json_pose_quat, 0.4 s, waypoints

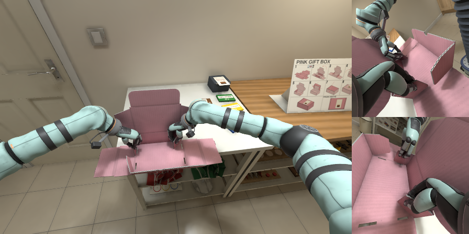R 504 -70 906, -19 1 -98, 61 78 -11, 0, tips 13 35 102, 17 45 103, 3 44 103. L 495 104 914, 1 0 -100, -8 100 0, 0, tips 10 -33 104, 17 -41 105, 3 -43 104. Base. Head -8 38. Camera 121 -13 1411, 73 -11 -68, -14 -99 1
{"right": {"position": [0.504, -0.070, 0.906], "rotation": [0.092, -0.328, -0.940, 0.026], "gripper": 0.000, "thumb": [0.013, 0.035, 0.102], "index": [0.017, 0.045, 0.103], "middle": [0.003, 0.044, 0.103]}, "left": {"position": [0.495, 0.104, 0.914], "rotation": [0.006, -0.040, 0.999, 0.000], "gripper": 0.000, "thumb": [0.010, -0.033, 0.104], "index": [0.017, -0.041, 0.105], "middle": [0.003, -0.043, 0.104]}, "base": [0.000, 0.000, 0.000], "head": [-0.140, 0.657]}

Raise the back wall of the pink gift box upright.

{"right": {"position": [0.505, -0.071, 0.891], "rotation": [0.111, -0.336, -0.935, 0.037], "thumb": [0.019, 0.065, 0.083], "index": [0.016, 0.025, 0.092], "middle": [0.004, 0.037, 0.099]}, "left": {"position": [0.495, 0.104, 0.910], "rotation": [0.002, -0.039, 0.999, 0.002], "thumb": [0.011, -0.031, 0.103], "index": [0.017, -0.042, 0.105], "middle": [0.003, -0.045, 0.104]}}
